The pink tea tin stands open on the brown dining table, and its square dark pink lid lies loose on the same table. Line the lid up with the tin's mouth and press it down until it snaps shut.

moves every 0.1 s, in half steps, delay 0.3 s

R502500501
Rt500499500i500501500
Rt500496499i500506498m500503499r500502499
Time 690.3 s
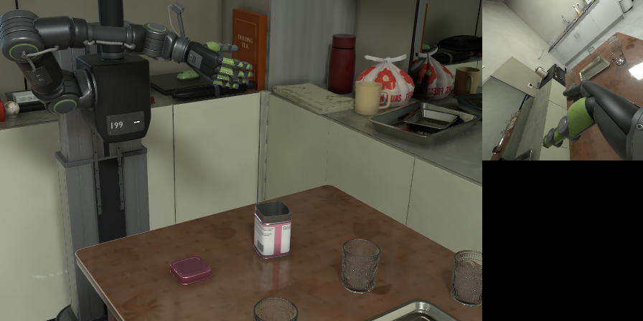C522 R499580616590510542537533413083t516498613i525600610m507602614r489602610l471598591e378564589

Rt500490496i500511494m500508495r500505497l499503498
Rt500486494i500513492m500512492r500510495l498507495
Rm500508494r500510494l498510493
Ri500506495m500508495r500511492l497511491
hold
Rr500504497
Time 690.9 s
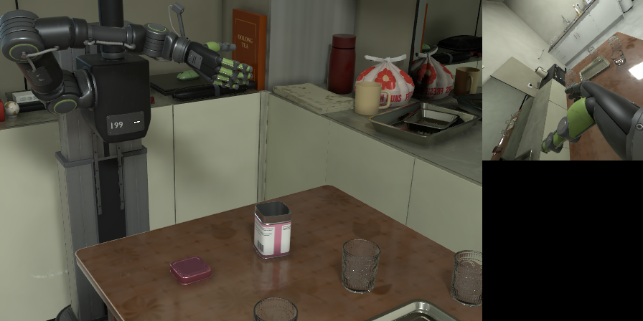C522 R499581616590510542537533413083t516489610i525610605m507609610r489607607l470599590e378564589

hold
R498504499504502500500
R496510494513504501500
R493520486522506499500
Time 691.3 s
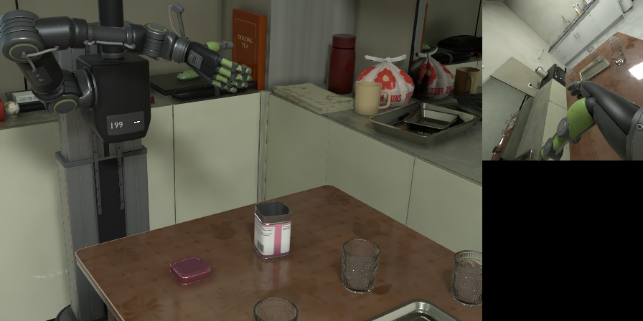C522 R499581616590510542537533413083t516483607i525615600m507617605r488617600l467610581e378564589

R490530478533510499500
R489540471542512499500
R487546466548514499500
R485546465550518500500
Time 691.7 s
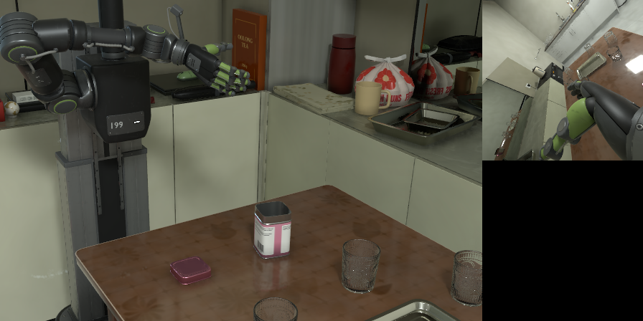C522 R498583614591506540534540415083t516483607i525616600m507617605r488617600l467610581e378565588

R485548465553518499500
R487548466553518499500
R486548468553520499500
R486546468550520500500
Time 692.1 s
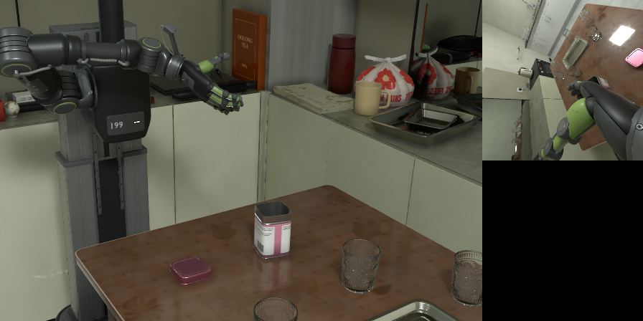C522 R495591607595493530527567430083t516483607i525616600m507617605r488617600l467610581e375572583

R486548468550520500500
R486548468551522498500
R486546468551522498500
R486546468550522500500
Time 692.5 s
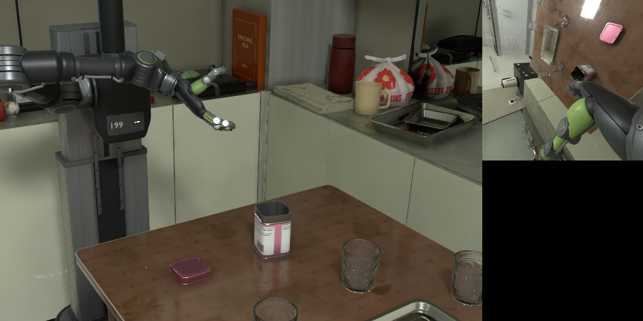C522 R492601599598484512520588458083t516483607i525616600m507617605r488617600l467610581e372580578

R486546468550524500500
R488546468550524500500
R488546468550524500500
R488546468548526499500
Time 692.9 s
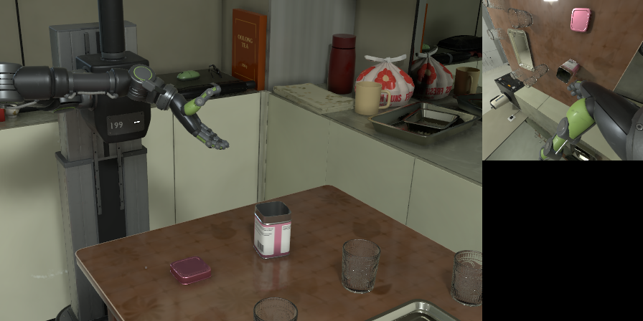C522 R488611591598482489517598491083t516483607i525616600m507617605r488617600l467610581e369588576

R488544468548526499500
R488546468548526499500
R488544468548526499500
R488544468548528499500
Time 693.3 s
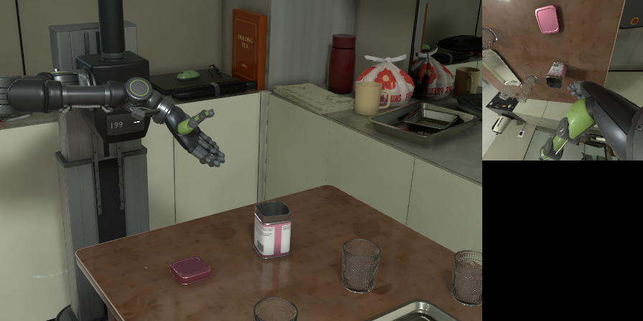C522 R485621584594490467519595523083t516483607i525616600m507617605r488617600l467610581e366594575

R488544467548528501500
R489546469548528501500
R489544469546530500500
R488546468546530500500
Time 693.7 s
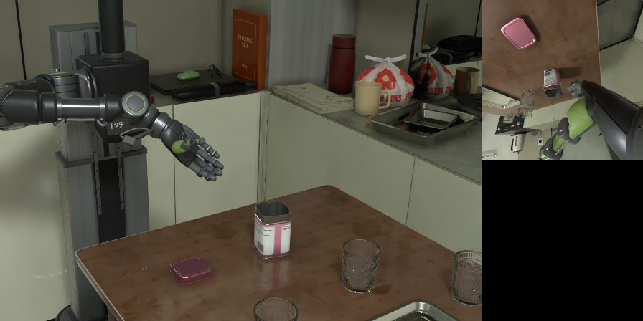C522 R482632576585505447527581551083t516483607i525616600m507617605r488617600l467610581e363600575

R490544467546530500500
R490544467546532500500
R489546469544532500500e501526498
R489546469544532500500
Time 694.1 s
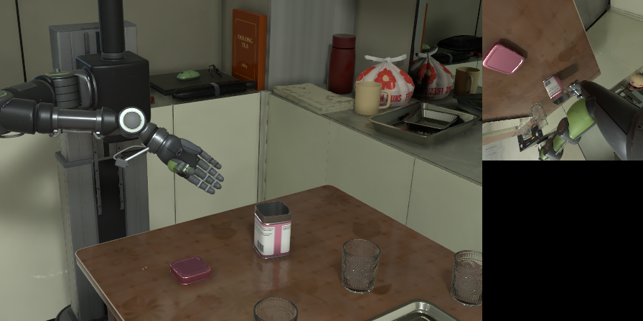C522 R479642568572525436541560569083t516483607i525616600m507617605r488617600l467610581e362604575

R490546467544532500500
R492546468543532501500
R491548470543534501500
R492548473543534501500
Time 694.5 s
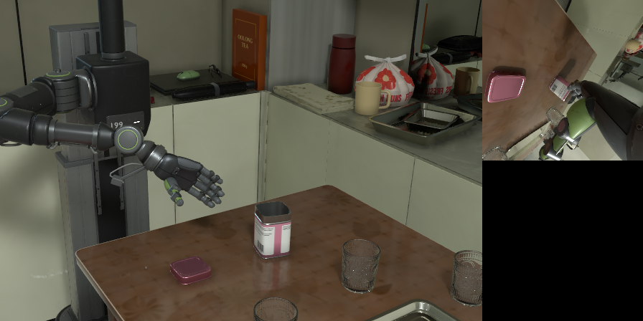C522 R476653561556548433558535573083t516483607i525616600m507617605r488617600l467610581e362608575

R492548473541536501500
R493550475537532501500
R494550480528524501500
R495544487515514500500
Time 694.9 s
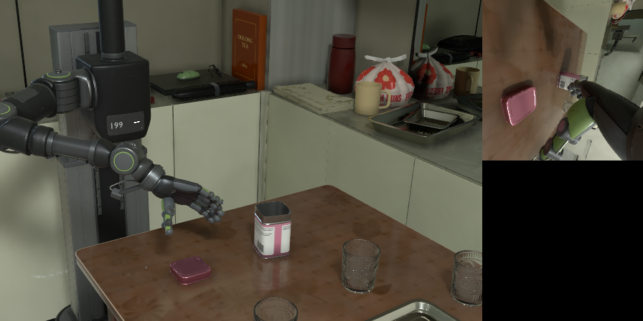C522 R474664554540569440576512564083t516483607i525616600m507617605r488617600l467610581e364611574

R497536492506506501500
R499522497
R500510500
hold
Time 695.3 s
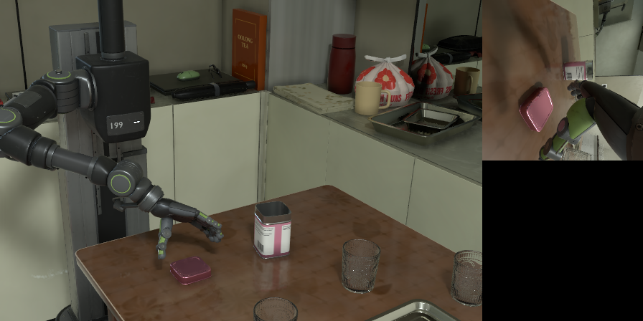C522 R472675550529581449586500551083t516483607i525616600m507617605r488617600l467610581e366615574

hold
hold
hold
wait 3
R503498503
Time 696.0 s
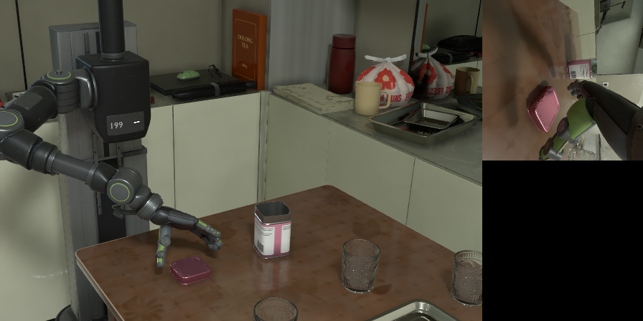C522 R472678549529581450586500550083t516483607i525616600m507617605r488617600l467610581e367616574

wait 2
R500500504
R505506509
R509516515
R508530512
R504538506498498499500
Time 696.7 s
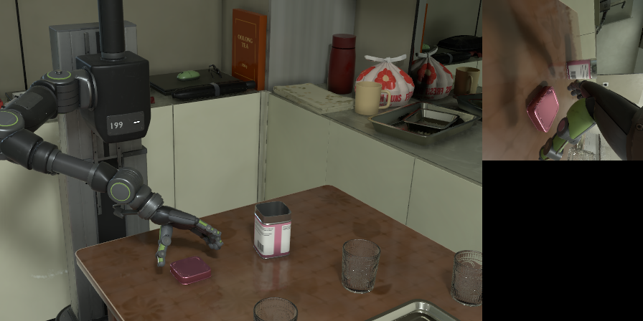C522 R472678549529581450586500550083t516483607i525616600m507617605r488617600l467610581e367616574

R501532503
R501518503
R499506502
R499502502
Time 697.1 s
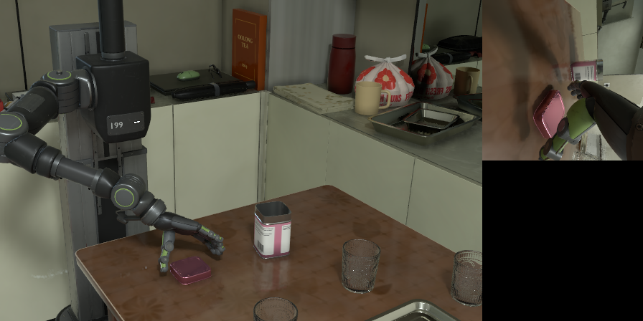C522 R473683551529581450586500551083t516483607i525616600m507617605r488617600l467610581e369618574

hold
hold
Rt500503500i500497502m500497502r500496502l501497503
Rt500508503i500491506m500491506r500491506l502492507
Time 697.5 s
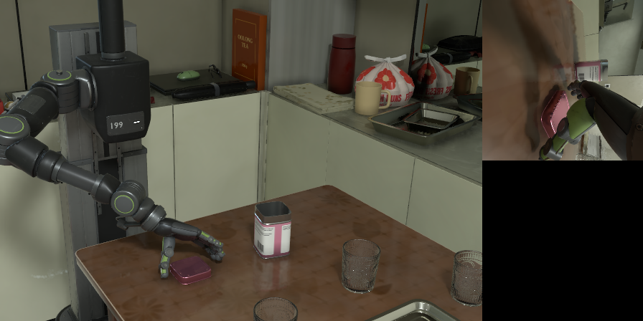C522 R473686551530581449586500551083t516483607i525616600m507617605r488617600l467610581e369619574

Rt500512505i500488508m500488508r500488508l503489509
Ri500488508m500488507r500489507l503490507
Rt500506502i500488506m500487504r500488506l502491506
Ri500488504m500487501r500487503l502491505
Ri500490503m500489500r500489502
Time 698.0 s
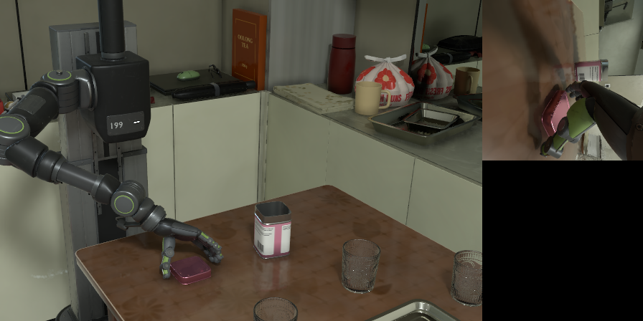C522 R473686551530581449586500551083t516490610i525608605m507610610r488610606l469603587e369619574

Rt500503501i500492502m500489500r500491500l501494503
Rt500508501i500495501m500494500
Rt500501500i500506498m500499500r500500499l500499500
Rt500509501i500503499m500498500r500502500
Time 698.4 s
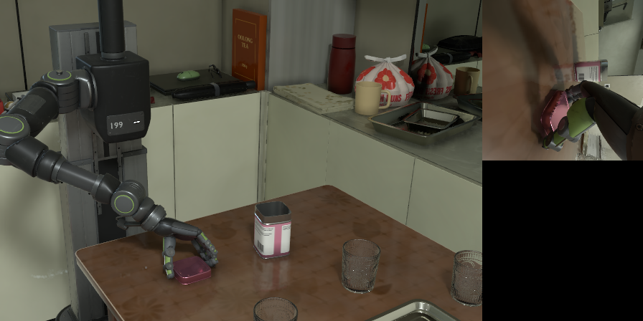C522 R473686551530581449586500551083t516496612i525596611m507594614r489593611l472592594e369619574

Rt500517502i500497501m500494501
Rt501523501i500492502m500492500
Rm500490500
Rt501524502i500490502m500486499r500496500l499500500
